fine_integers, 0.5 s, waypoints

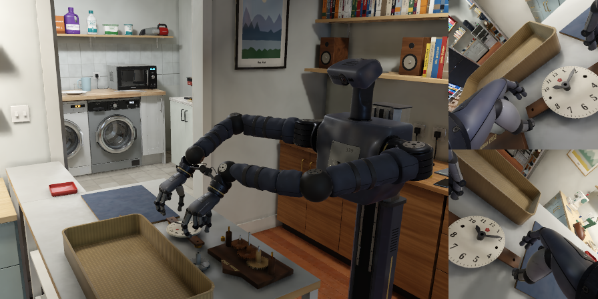R 587 -388 59, 2 0 -100, 100 -3 2, 52, tips 15 13 125, 24 80 126, 6 80 125, -10 40 66, -21 40 59. L 594 -180 59, 2 0 -100, -100 3 -2, 52, tips 15 -13 124, 24 -80 126, 6 -81 125, -10 -40 66, -21 -39 60. Base. Camera 1220 914 666, -54 -81 -25, -83 55 1
58743,-38799,5921,22393,21840,298,5192,1501,1326,12452,2419,8020,12580,584,8014,12511,-998,4049,6605,-2111,3955,5892,59372,-18013,5900,-21827,22406,-190,5246,1512,-1283,12448,2376,-8000,12578,611,-8057,12548,-995,-4040,6577,-2147,-3865,5997,0,0,0

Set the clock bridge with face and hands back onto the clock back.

58678,-38754,3855,22555,21682,164,3317,1510,2116,12456,2419,6755,12583,580,7064,12509,-1000,4048,6605,-2083,3959,5905,59436,-18183,3897,-21729,22500,-324,3426,1524,-2115,12453,2376,-6786,12581,607,-7083,12546,-998,-4044,6573,-2124,-3861,6005,-2,0,-1
